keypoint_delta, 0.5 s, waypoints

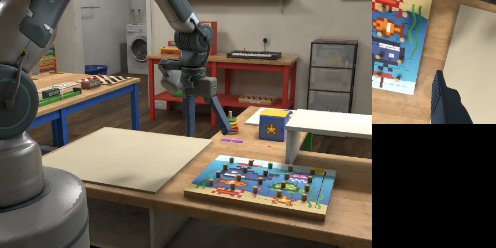R 16 340 1136, -1 100 1, -90 -2 45, 90. Base. Camera 461, 0 27 96, 100 0 0

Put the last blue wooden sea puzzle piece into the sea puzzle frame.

R445488513503498496503503496 B500500500
